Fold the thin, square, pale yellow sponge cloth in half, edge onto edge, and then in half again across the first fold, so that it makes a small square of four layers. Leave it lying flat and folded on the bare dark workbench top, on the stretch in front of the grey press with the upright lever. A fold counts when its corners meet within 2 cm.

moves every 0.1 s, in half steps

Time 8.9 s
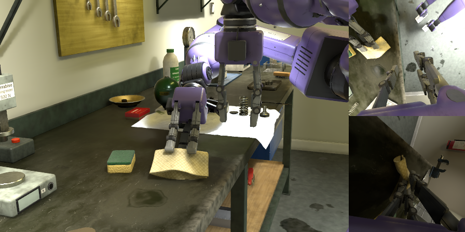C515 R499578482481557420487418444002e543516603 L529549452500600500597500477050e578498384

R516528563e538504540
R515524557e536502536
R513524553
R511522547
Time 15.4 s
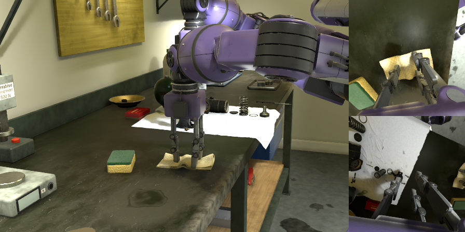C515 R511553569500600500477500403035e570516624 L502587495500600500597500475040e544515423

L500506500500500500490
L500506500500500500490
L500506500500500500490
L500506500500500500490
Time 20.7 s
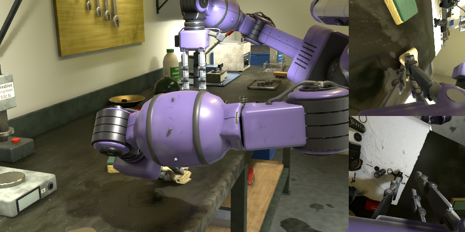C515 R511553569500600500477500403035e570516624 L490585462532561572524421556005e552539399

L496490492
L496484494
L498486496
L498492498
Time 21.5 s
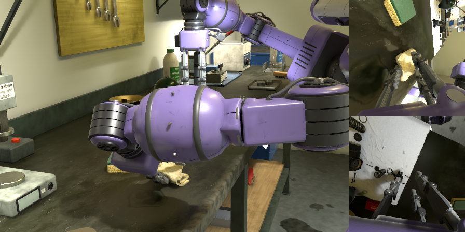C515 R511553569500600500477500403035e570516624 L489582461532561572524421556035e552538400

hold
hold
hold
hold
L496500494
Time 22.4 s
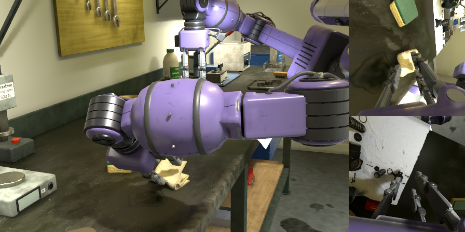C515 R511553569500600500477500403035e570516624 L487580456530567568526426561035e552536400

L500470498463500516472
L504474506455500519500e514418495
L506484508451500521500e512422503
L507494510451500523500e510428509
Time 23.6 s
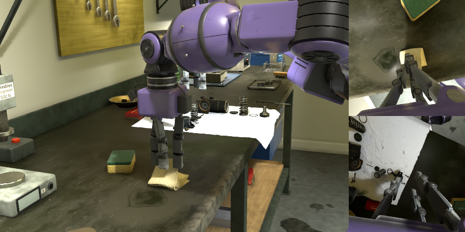C515 R511553569500600500477500403035e570516624 L490577460500600499539501592004e554505407

hold
L500502502490500503500
L502504504477500509500
L506504508467502514500
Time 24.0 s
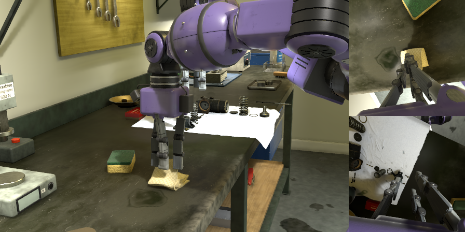C515 R511553569500600500477500403035e570516624 L490578461496599488539512591004e553503410

L506506508461502518500
L504512506469500514500
L504520504481500509500
L504528502490500503500
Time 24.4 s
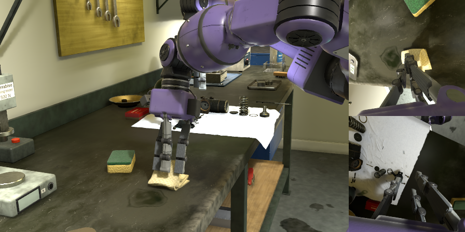C515 R511553569500600500477500403035e570516624 L491581462487594469538534586004e551499418

L502532502
L502528504e496506506
L502518502
L500508502
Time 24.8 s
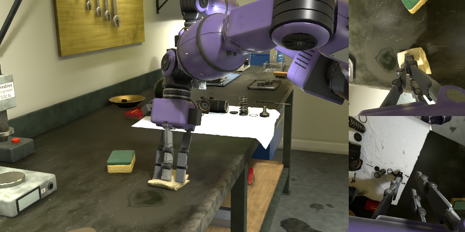C515 R511553569500600500477500403035e570516624 L491586463487594468537534586004e550501420

L500504500502500500500
L498502498512500495500
L498504496525500489500
L496506494531500488500
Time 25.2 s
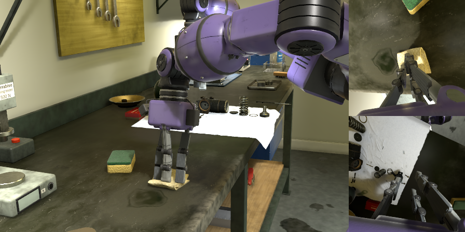C515 R511553569500600500477500403035e570516624 L491586462491598480539522590004e550503416

L498506494531500488500
L498506494529500488500
L498506496525500487500
L498506496514500493500
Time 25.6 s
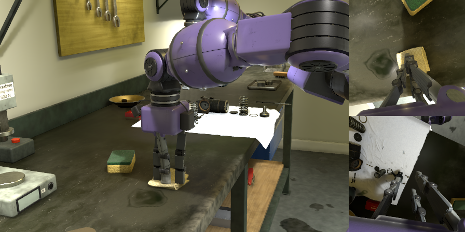C515 R511553569500600500477500403035e570516624 L490587461500600499540501592004e552508407

L500504498
L500496500
L500488500
L500472502
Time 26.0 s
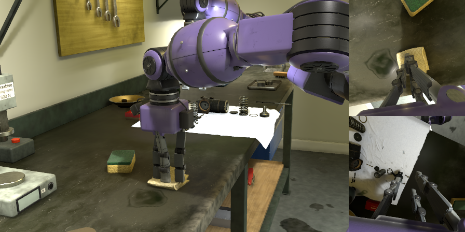C515 R511553569500600500477500403035e570516624 L490585461500600500540500592004e553508407

L502460502
L502460504
L502470504
L502484504500500498500
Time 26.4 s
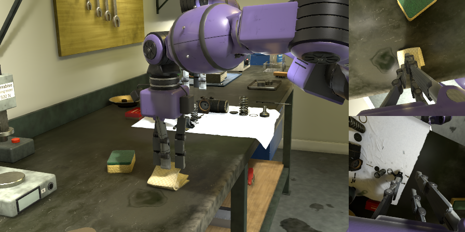C515 R511553569500600500477500403035e570516624 L491577462500600500540500592004e554505407

hold
hold
hold
L500494500500500500540
L500486500500500502540
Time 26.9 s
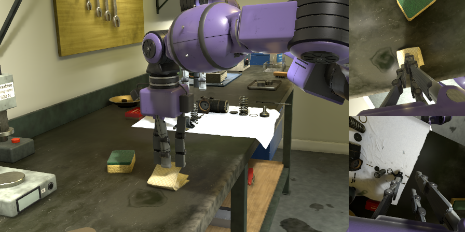C515 R511553569500600500477500403035e570516624 L491577462501600500540500592004e554505407

L502480500504496508540
L504478500507490514540
L508480498511484523540e539478458
L510486499514480529540e545480451
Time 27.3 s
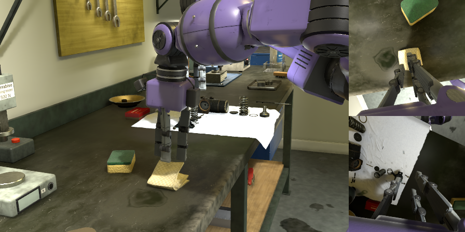C515 R511553569500600500477500403035e570516624 L492572462490599504533500594023e559501402

L512494499518478531540e550490443
L510498501520480531540e549496445
L508504500522480529540
L506508502520482527540
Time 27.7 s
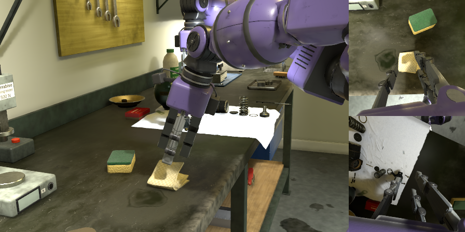C515 R511553569500600500477500403035e570516624 L494572462465593514518492598059e570500390

L506518502517488519538
L504526502511492513500
L500534502
L498540502
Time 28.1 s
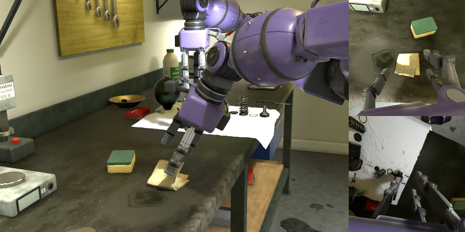C515 R511553569500600500477500403035e570516624 L495577463454587519513485598097e573504386

L498542500
L500540498e492514500
L500530498e494508502
L500520500500500500490e496506500
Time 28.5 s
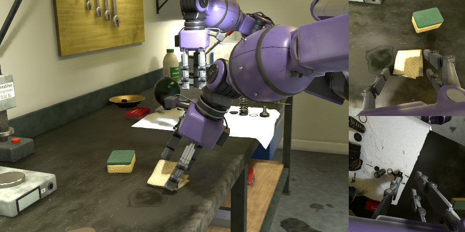C515 R511553569500600500477500403035e570516624 L494585462454587519513485598097e571507386

L502510500
L502502496500500500480
L502498494
L502498496
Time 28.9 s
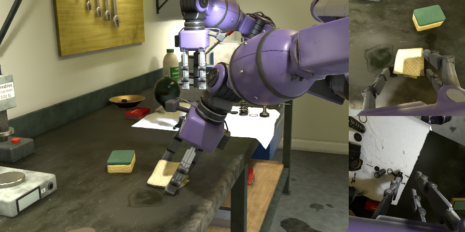C515 R511553569500600500477500403035e570516624 L495586462454587519513485598093e571507385

L502500498
L500502500498500496497
L496504500493500486490
L492506502489500475505
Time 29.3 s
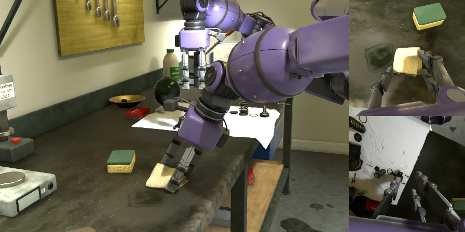C515 R511553569500600500477500403035e570516624 L495586462458589518513486598070e569507387

L490508499486500469507
L490510499484500467500
L492508502484498469500
L496506504486498471500
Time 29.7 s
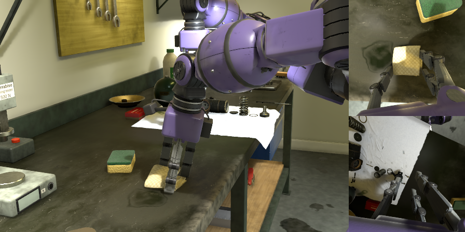C515 R511553569500600500477500403035e570516624 L493587462482598508510494599077e560506397

L496506504489500475500
L496504502491500479500
L498502502495500488500
L500502502498500496520
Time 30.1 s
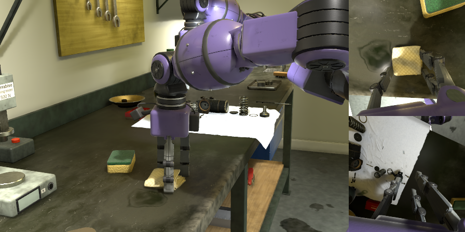C515 R511553569500600500477500403035e570516624 L493588463497600502509499600077e554508405

L502500498503500510500e515488485
L504496498509500523500
L504488498509500523500
L502482500507500516500
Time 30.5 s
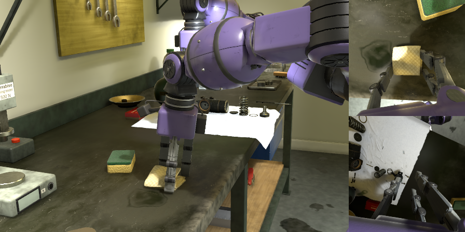C515 R511553569500600500477500403035e570516624 L493587463485599506510495599083e559505400

L498474500502500504500
L498464500496500492500
L496456500493500482500
L496454502489500477500
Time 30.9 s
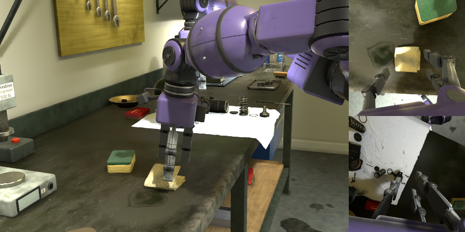C515 R511553569500600500477500403035e570516624 L493579462489599505509496599097e559503401

L498464502491500479500
L498476502493500486500
L500488500
hold
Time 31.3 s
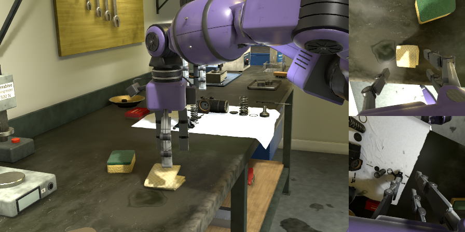C515 R511553569500600500477500403035e570516624 L492574463500600500509500600097e555501408

L500500500500500500500
hold
L498502498
L491506489498506496500
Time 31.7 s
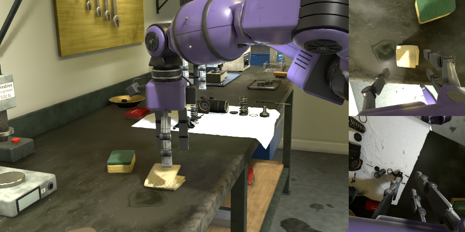C515 R511553569500600500477500403035e570516624 L492574462500600500510500600097e555501408

L481510477496512492500
L470516466495520488500
L464520458493524488500
L468528464495522488500
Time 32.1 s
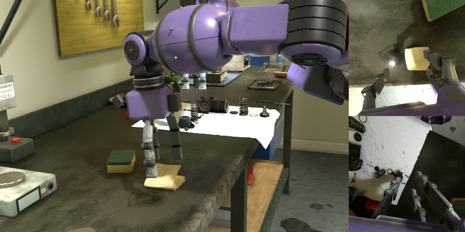C515 R511553569500600500477500403035e570516624 L486577455509599495525502597097e551506412

L477532475496516492500
L489536485496508496500
L496538496
L500534500
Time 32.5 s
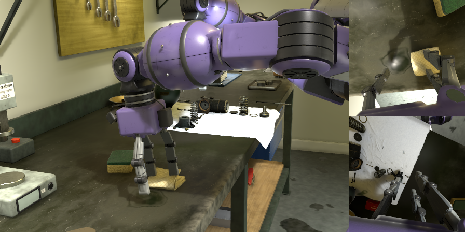C515 R511553569500600500477500403035e570516624 L483585452512599493530503595097e548512414

L502524500e500500500
L500512500e500500500
L500502500
L500490500
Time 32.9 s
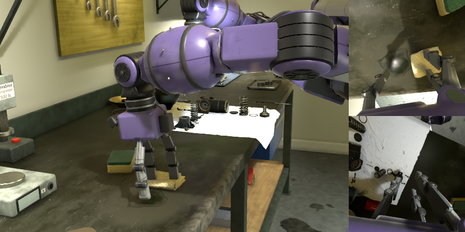C515 R511553569500600500477500403035e570516624 L484587452512599493530503595097e548513414

L500474498498500502500
L501464488493502512500
L501464476489502521500
L500474468484504529500
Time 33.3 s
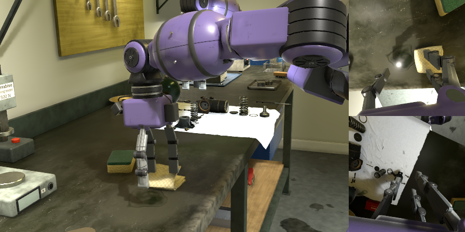C515 R511553569500600500477500403035e570516624 L484580449501599487530512594097e551507411

L498490468484504529500
L499512480489502517500
L500528492496500506500e502500496
L500532500
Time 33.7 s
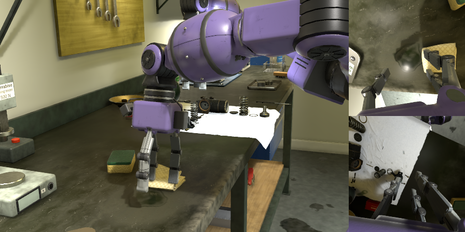C515 R511553569500600500477500403035e570516624 L484583445489597480530522593097e555504407

L500524500502500500500
L500520498512502497500
L498516496522502493500
L496520494525500491500
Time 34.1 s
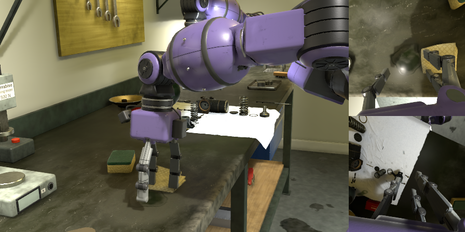C515 R511553569500600500477500403035e570516624 L483587445492599491531511594097e555507403

L498520494523500491500
L498516496514500493500
L500510498506500496500
L500498500
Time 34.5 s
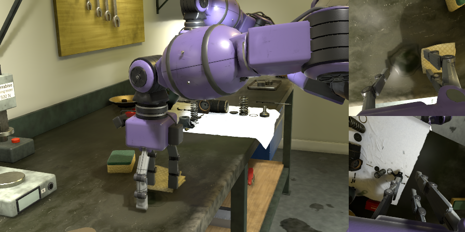C515 R511553569500600500477500403035e570516624 L483588444496600502531499595097e556511400

L502484498
L504464498
L512446493
L531440478498500498500
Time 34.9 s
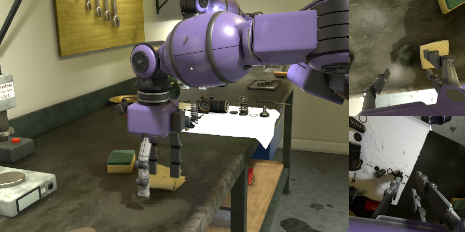C515 R511553569500600500477500403035e570516624 L485580443496600501531500595097e558508399

L552444463
L567450452498500496500e557466453
L571456448500500494500e561472452
L559468459500500494500
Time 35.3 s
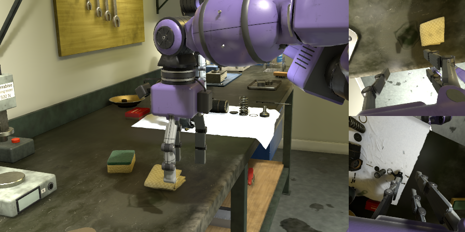C515 R511553569500600500477500403035e570516624 L499569433499600500531500595097e570501389

L538480474
L517492487498500496500
L504498496
hold
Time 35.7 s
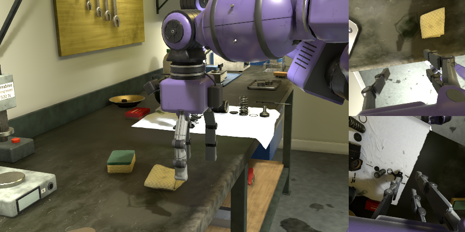C515 R511553569500600500477500403035e570516624 L503567431500600500531500595097e574500386

hold
L493504514
L482510529498498496500
L467518550496496494500
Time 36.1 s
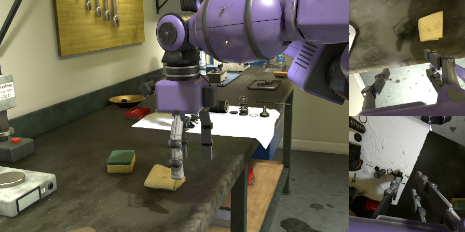C515 R511553569500600500477500403035e570516624 L500569435502600499531500595097e571501389

L456524567496496492500
L451526577496496492500
L453526575494496492500e435510586
L458528568494496492500
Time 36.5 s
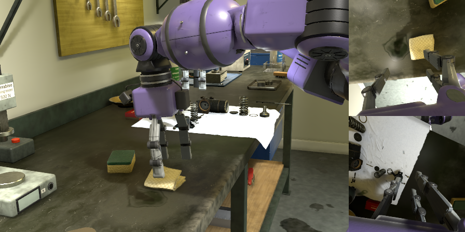C515 R511553569500600500477500403035e570516624 L490574451510599496528501596097e556503405

L464528558496498494500
L478534537
L489538515500498500500
L496540502
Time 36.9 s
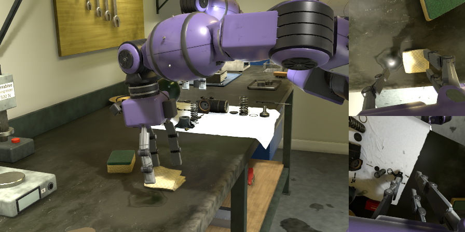C515 R511553569500600500477500403035e570516624 L486582458513599495526502597097e548508416

L500540500
L500532500
L500522500
hold
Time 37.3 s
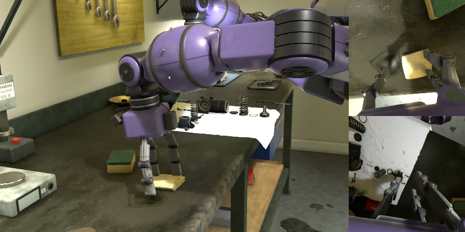C515 R511553569500600500477500403035e570516624 L485587458512599495526501596097e547512415

L500506500
hold
L500504498
L500496498
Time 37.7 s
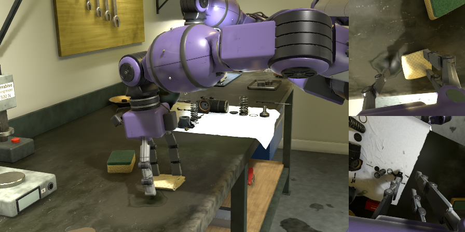C515 R511553569500600500477500403035e570516624 L485587458512599496526501596097e547512415

L500482498
L504462496
L509446490500500502500
L524442471502500506500
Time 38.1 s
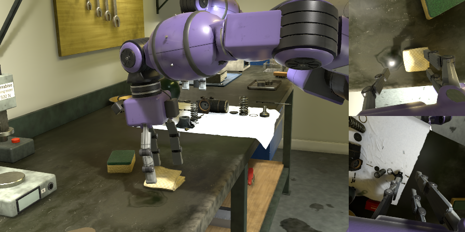C515 R511553569500600500477500403035e570516624 L487579456511599495526502596097e549508414

L539446450504500508500
L550452435505500510500e571458416
L554460433505500512500e577466414
L545470447505500510500
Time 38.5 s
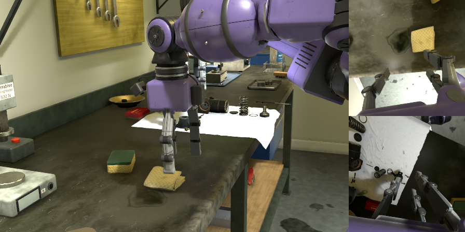C515 R511553569500600500477500403035e570516624 L498569443502600499526501596097e563500397

L530482466
L513492485502500500500
L502498496
hold
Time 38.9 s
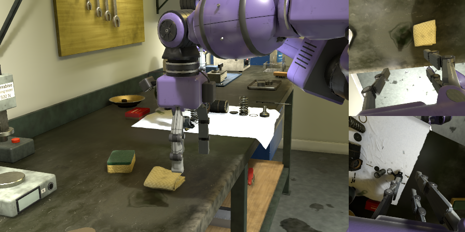C515 R511553569500600500477500403035e570516624 L500567440500600500526500596097e569499391

hold
hold
L486506507498512500500
L471512518498528500500
L452522533500546500500
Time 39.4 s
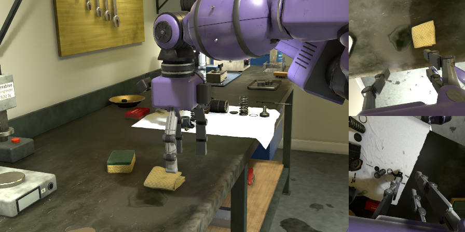C515 R511553569500600500477500403035e570516624 L497568441500600499536500593097e566500394

L437528540500560502500
L429530546500566502500
L427530546500568502500e444528567
L431530546498568502500e450528569
